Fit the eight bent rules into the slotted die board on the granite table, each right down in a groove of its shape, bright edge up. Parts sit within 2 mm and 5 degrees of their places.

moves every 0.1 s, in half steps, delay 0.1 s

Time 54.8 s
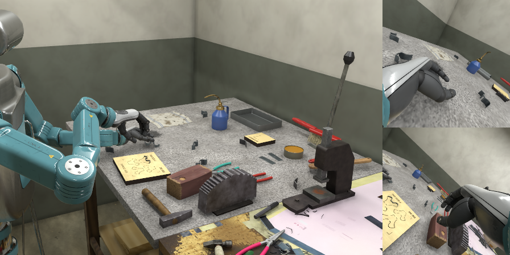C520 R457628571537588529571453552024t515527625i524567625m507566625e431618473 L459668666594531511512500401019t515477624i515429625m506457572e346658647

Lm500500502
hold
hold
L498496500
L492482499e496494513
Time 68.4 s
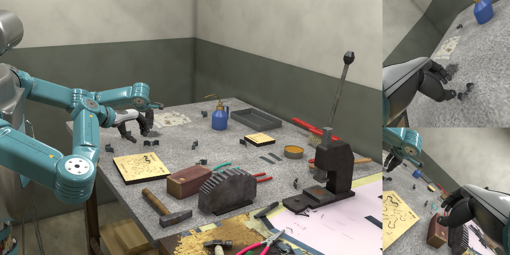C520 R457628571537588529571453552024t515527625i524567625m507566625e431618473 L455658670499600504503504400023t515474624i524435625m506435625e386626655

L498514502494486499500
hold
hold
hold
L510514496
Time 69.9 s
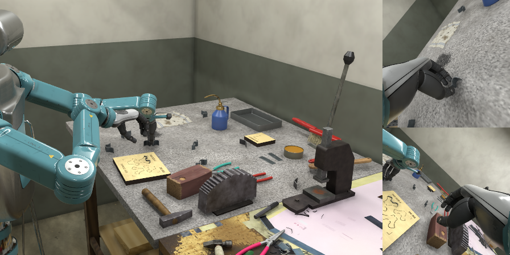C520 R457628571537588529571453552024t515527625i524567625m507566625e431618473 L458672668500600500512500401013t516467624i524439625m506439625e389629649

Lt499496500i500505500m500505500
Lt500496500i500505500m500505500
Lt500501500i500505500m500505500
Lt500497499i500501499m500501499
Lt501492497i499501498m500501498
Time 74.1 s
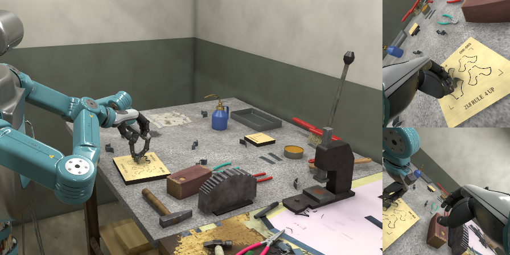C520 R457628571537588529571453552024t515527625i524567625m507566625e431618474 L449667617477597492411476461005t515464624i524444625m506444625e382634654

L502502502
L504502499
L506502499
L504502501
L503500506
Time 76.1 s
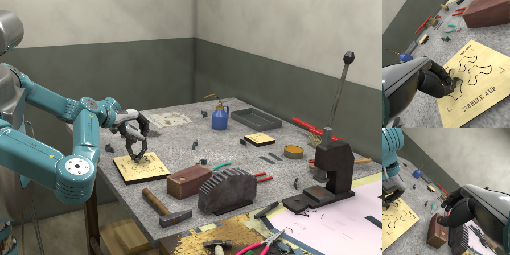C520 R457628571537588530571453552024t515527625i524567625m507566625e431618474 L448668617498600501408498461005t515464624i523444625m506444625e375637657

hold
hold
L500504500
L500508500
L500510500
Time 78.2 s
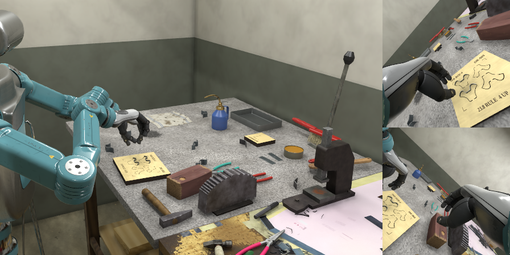C520 R457628571536588530571453552024t515527625i524567625m507566625e431618473 L444650625519598505411519459024t515473624i524434626m506434625e368633666

L459460558509498458500
L467474546508498464500
L477482532506498473500
L489492518
L497498507501500496500
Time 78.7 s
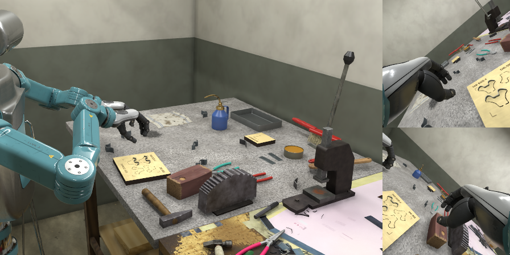C520 R457628571537588530571453552024t515527625i524567625m507566625e431618473 L437643636545589511421545460024t515473624i524434626m506434625e350629676

hold
hold
hold
R500496500e496506503 L500496500
R500482500e487516510 L498482500e494508487
R498466500e478514514 L498466500e488510474
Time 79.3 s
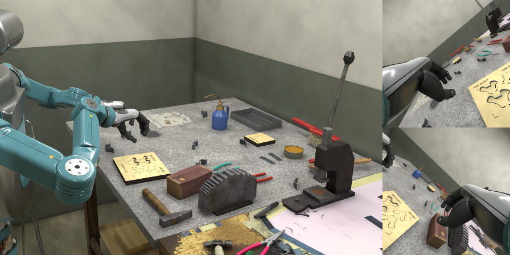C520 R457626571536588530571453552024t515527625i524567625m507566625e430619474 L437641636545588511421546460024t515473624i524434626m506434625e350629676

R498452498e474502516 L498454498e487504468
R498444498e475492518 L500444500e492496467
R500448500500500498500e479486518 L500446500e493490471
R500454502e480480513 L500452500e493486473
R500460500e482478511 L500458500e492482475
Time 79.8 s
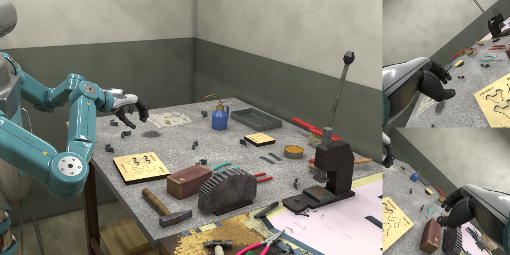C520 R457613571537588530571453552024t515527625i524567625m507566625e424617479 L437628636545588511421546460024t515473624i524434626m506434625e348627668

R500460500e481478509 L500460500e492482475
R502460500e480478513 L500460500e491484473
R502458500e478482516 L502460500e492486467
R502466500e474484514 L502466500e490490463
R500480500500500502500e474494514 L500480500e488500462
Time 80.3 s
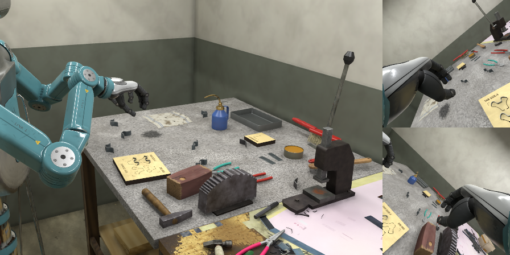C520 R457603571537588529571453552024t515527625i524567625m507566625e418612482 L437618636545588511421546460024t515473624i524434626m506434625e346623660

R500494500e482506511 Le491510469
hold
L502500502
hold
hold
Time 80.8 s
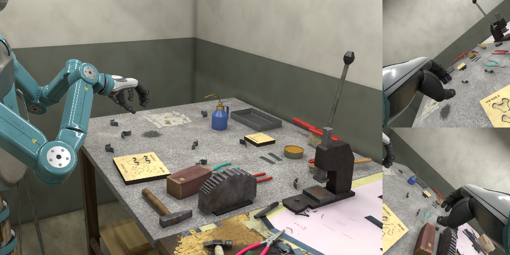C520 R457602571536588530571453552024t515527625i524567625m507566625e416612484 L437617636545588511421546460024t515473624i524434626m506434625e344625656

L493508519
L485520543500500502500
L474528573501500504500
L467532593499498506500
L463532607499498508500
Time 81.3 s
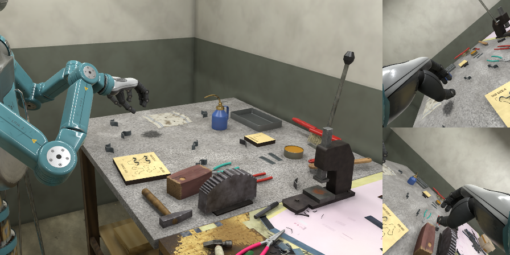C520 R457602571536588530571453552024t515527625i524567625m507566625e416612484 L432622649543590511420544459024t515473624i524434626m506434625e332620663

L460532614501500508500
L459532618502500510500
L459532618500498514500
L461532618499498516500e453430536
L461532618499498518500e465430532
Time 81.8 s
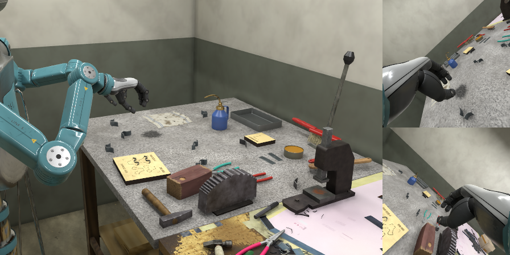C520 R457602571536588530571453552024t515527625i524567625m507566625e416612484 L422631680533594511416535459024t515473624i524434626m506434625e313604674

L461532618497498519500e478432528
L461534618497498519500e490434526
L462538616495498521500e507434527
L464542615493500521500e521436527
L464544615491498522500e536460520
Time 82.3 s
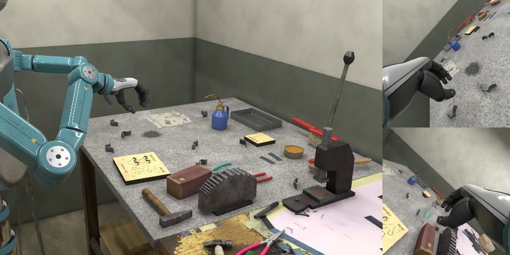C520 R457602571536588530571453552024t515527625i524567625m507566625e416612483 L412641710515598508411517458024t515473624i524434626m506434625e313587681

L462548616491498522500e544506507
L466558601491498518500
L474568577490500516500
L485566545
L495556519499500504500
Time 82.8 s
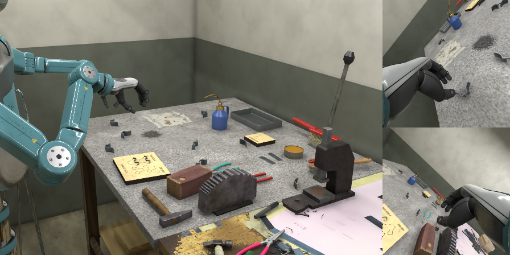C520 R457602571536588530571453552024t515527625i524567625m507566625e416612484 L404656733501600500410501456024t515473624i524434626m506434625e326595680

R500500500 L497536505500500502500
hold
hold
hold
L500516490
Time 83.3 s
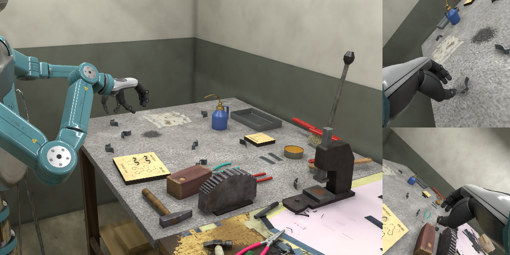C520 R457602571536588530571453552024t515527625i524567625m507566625e416612484 L404660734500600500410500456024t515473624i524434626m506434625e328598679

L501530482
L499542480
L500542488
L499540494
L502528498t500498500i500504500m500502500
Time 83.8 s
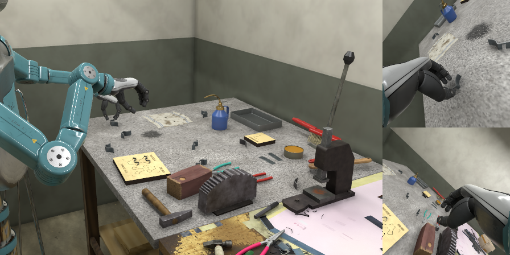C520 R457602571536588530571453552024t515527625i524567625m507566625e416612484 L404670730500600500410500456024t515473624i524434626m506434625e328602677

L500516498t500496500i500506500m500505500
L500504500t500496500i500506499
Lt500496500i500506499m500505500
Lt500497500i500505500m500505500
Lt500497500m500505500
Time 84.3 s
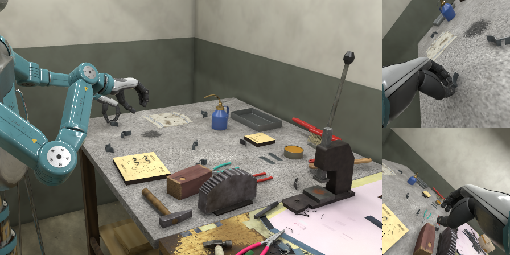C520 R457602571536588530571453552024t515527625i524567625m507566625e416612484 L404672730500600500410500456011t515468624i524442625m506441625e329603677

Lt500496500i500504500m500505500
Lt500496500i500505500m500505500
Lt500501500i500506500m500505500
L500494500t500498499i499501499m500501499
L500488500t501493498i499502498m500502498
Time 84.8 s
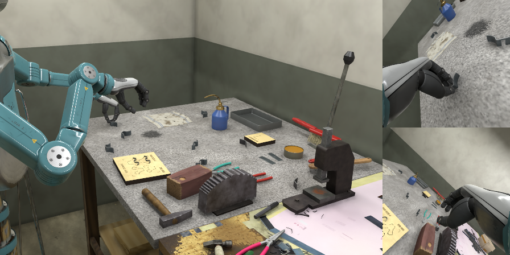C520 R457602571536588530571453552024t515527625i524567625m507566625e416612484 L404671730500600500410500456006t515468625i524447626m507446626e329603677

L500476500t501489497i499502498m499503498
L500470500t501491498
L500478500
L500490500
L500498500
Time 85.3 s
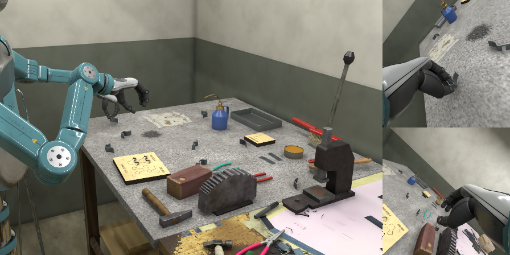C520 R457602571536588530571453552024t515527625i524567625m507566625e416612484 L404666730500600500410500456003t516464624i524447625m506445625e327600678

hold
hold
L505482491504500499500
L510466476508500497500
L520464448513500492500
L531474420518502489500
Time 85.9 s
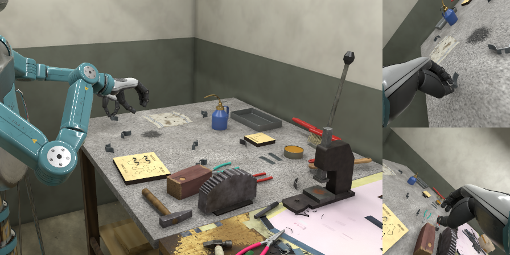C520 R457602571536588530571453552024t515527625i524567625m507566625e416612484 L405662727502600504410503456003t516464624i524447625m506445625e321596680

L542482400520504485500
L545486393517504483500
L545490393513502484500
L546492397510502484500
L546494397506502487500
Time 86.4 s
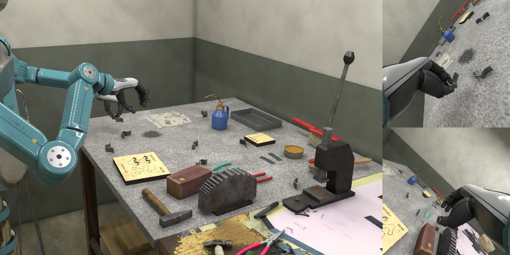C520 R457602571536588530571453552024t515527625i524567625m507566625e416612484 L416657701515597519411522460003t516464624i524447625m506445625e316606673

L548494397502502489500
L548496397497504492500
L548498397493504495500
L548500397489504498500
L548500397488504502500
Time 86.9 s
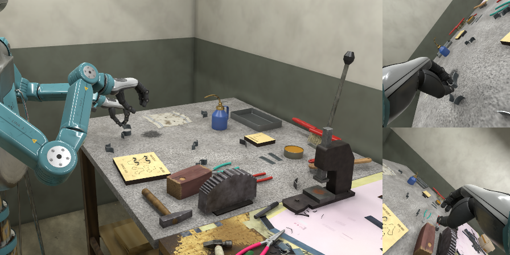C520 R457602571536588529571453552024t515527625i524567625m507566625e416612484 L428656674523596517412528462003t516464624i524447625m506445625e324621663

L548500397487504506500
L550500398486504511500
L550502398483504517500
L550504398483504521500
L552506400484502525500
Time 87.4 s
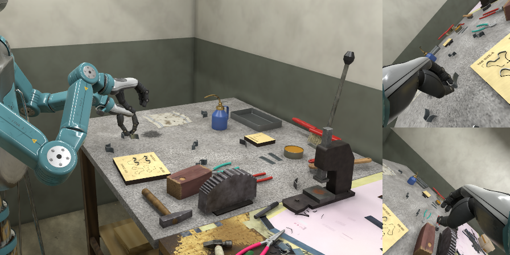C520 R457602571536588529571453552024t515527625i524567625m507566625e416612484 L441657647514599504409514462002t516464624i524447625m506445625e344628651

L552506400487502529500
L549508405489504532500
L544514414491504532500
L532522438494502525500
L520528462496500515500
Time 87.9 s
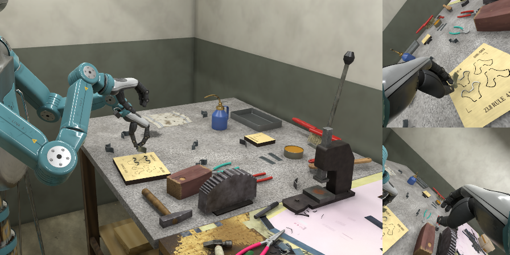C520 R457602571536588529571453552024t515527625i524567625m507566625e416612484 L452660622487599494408486464002t516464624i524447625m506445625e368626636

L508520485497500507500
L501508496
hold
hold
L500510502503498493500
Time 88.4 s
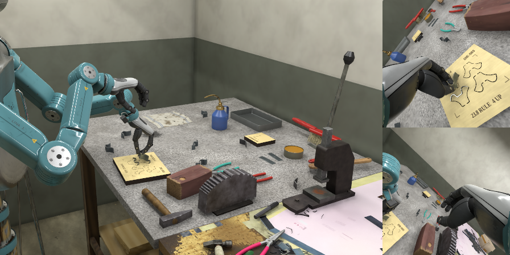C520 R457602571536588530571453552024t515527625i524567625m507566625e416612484 L453663619482598492409481464002t516464624i524447625m506445625e370625634

L498518502504498489500
L498518500
L500510502
L502506502
L504502501
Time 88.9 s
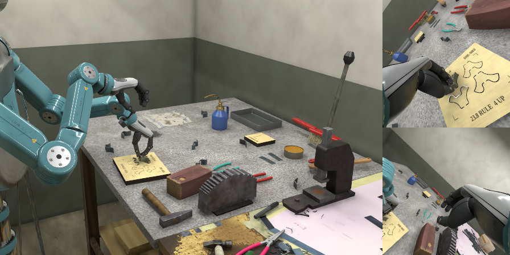C520 R457602571536588530571453552024t515527625i524567625m507566625e416612484 L453666619487599494408486463002t516464624i524447625m506445625e368627634

L504500501
L504500501
L505500503
L503502506
L501502504500496498500
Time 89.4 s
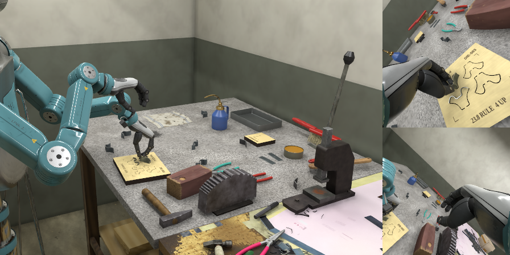C520 R457602571536588530571453552024t515527625i524567625m507566625e416612484 L454666620487599494408486463002t516464624i523448624m506446625e368627634

L498502502
L498502498500502500500
L497504494502508500500
L497504496502504500500
L500502498502498498500t500495498m500503498
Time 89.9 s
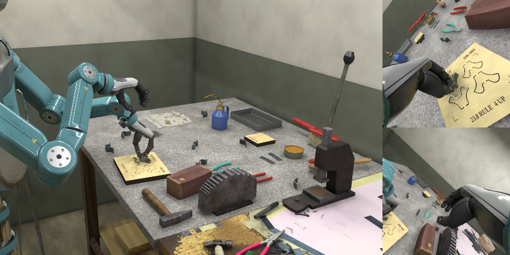C520 R457602571536588530571453552024t515527625i524567625m507566625e416612484 L454667619488599495407487465001t516464624i523450624m506446625e367627634

L500502500503494493500t500494498
L498504502503494491500
L496504503505500491500e484504511
L494506501504506489500
L496506499506504489500t500493498
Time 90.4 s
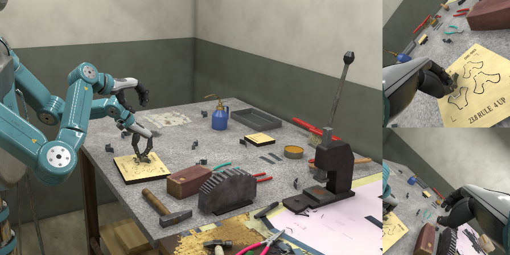C520 R457602571536588530571453552024t515527625i524567625m507566625e416612484 L453667619496600497407495463001t516464624i523450624m506446625e364629635

L495506497504498489500
L498506498505498491500
L496506499505498493500
L498506500503500495500
L498506500
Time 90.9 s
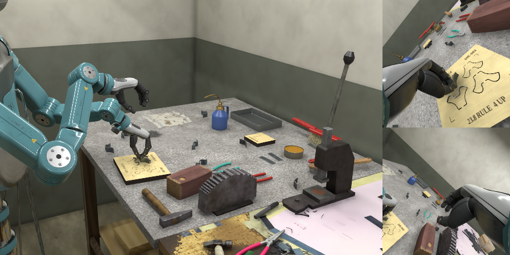C520 R457602571536588530571453552024t515527625i524567625m507566625e416612484 L453667619503600501407504463000t515463624i523450624m506445625e360630635

hold
hold
L500496500499500504500
L500486502496500511500
L505478503491502520500
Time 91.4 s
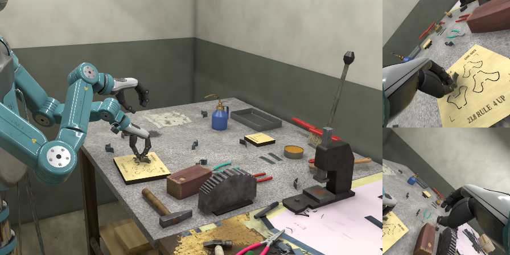C520 R457602571536588530571453552024t515527625i524567625m507566625e416612484 L453666619500600500407500463000t516462624i523449624m506445625e362630635

L507476503488504526500
L504482501491504520500
Lt500496499i500501500m500505498
L500500498500500502500
hold
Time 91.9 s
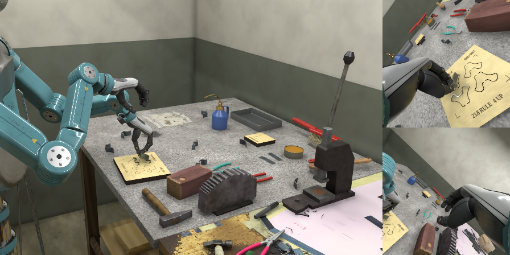C520 R457602571536588530571453552024t515527625i524567625m507566625e416612484 L453663619487599495407486465000t516463624i523449624m507446625e368626635

Lt500494498i499502499
L500504500499502496500
L498514502496504487500
L499520504495504485500
L501516504
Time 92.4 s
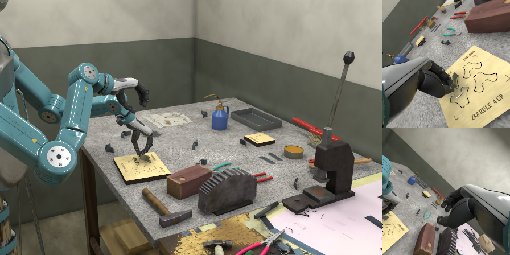C520 R457602571536588530571453552024t515527625i524567625m507566625e416612484 L453665619494600493406492467000t516462624i523449624m507447624e364628636

hold
L504504501
L504502501
hold
L504500501
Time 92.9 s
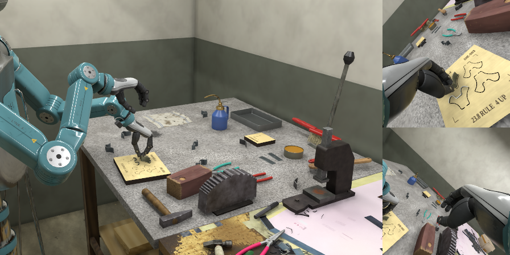C520 R457602571536588530571453552024t515527625i524567625m507566625e416612484 L454666620495600493406493468000t516463624i522450624m507447624e364628636

L505502503
L503502504
L500502502500496500500m499502499
L498502498500498500500
L497502494500506500500
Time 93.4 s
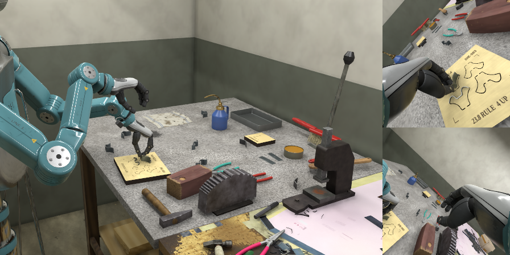C520 R457602571536588530571453552024t515527625i524567625m507566625e416612484 L454667620495600493406493466000t516463624i522450624m506447624e364628636

L499502494
L499502496500502498500
L500504498501496496500
L500504502503494493500
L498504502505498491500
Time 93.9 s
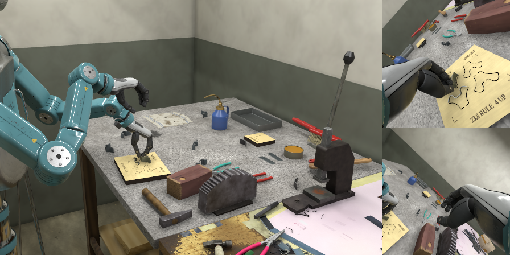C520 R457602571536588530571453552024t515527625i524567625m507566625e416612484 L454667620498600494406496467000t516463624i522450623m506447624e362629636

L494506501504506489500
L493506497506506489500
L495506495506500489500
L497506494505496491500
L497508496503498491500
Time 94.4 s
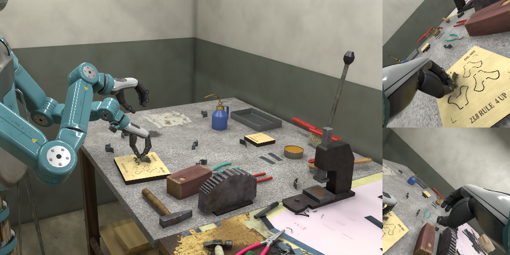C520 R457602571536588530571453552024t515527625i524567625m507566625e416612484 L453667620508600498405507468000t516463624i522450624m506447624e358631636

L498508498503500493500
hold
hold
L500496500499500506500t499494498i501500500
L500486500496500511500
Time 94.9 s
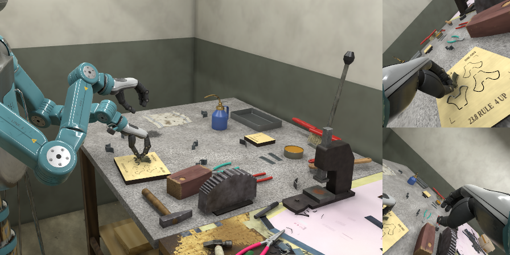C520 R457602571536588530571453552024t515527625i524567625m507566625e416612484 L453667619510600499406509468000t516463624i523449624m506447624e356632636

L502478502491502520500
L503474504490502526500
L502482502493502519500
hold
L500498500498500502500
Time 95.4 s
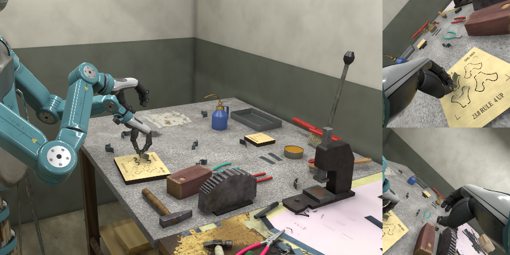C520 R457602571536588530571453552024t515527625i524567625m507566625e416612484 L453663620495600493405493469000t515463623i523450624m506446625e363628637

L500498500
hold
L502506500498500498500
L502516500494498499500
L502520502494498499500
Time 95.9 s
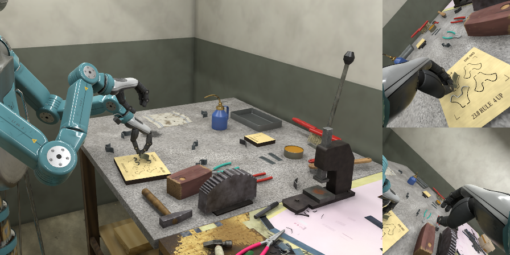C520 R457602571536588530571453552024t515527625i524567625m507566625e416612484 L453664619495599491405492469000t515463623i523450624m506446625e363628637

L502516502
L502508502
L502504502
L504502501
hold
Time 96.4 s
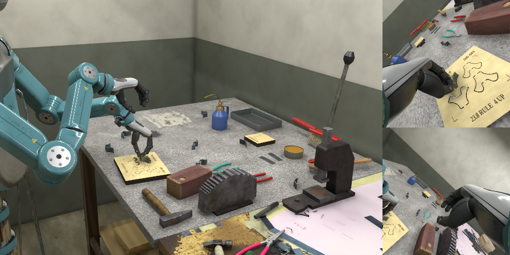C520 R457602571536588530571453552024t515527625i524567625m507566625e416612484 L454666620495599489405492469000t515463623i523450624m506446625e363628636

L504500501
L503502504
L503502504500498500500
L500502502500496500500
L500502500500498500500
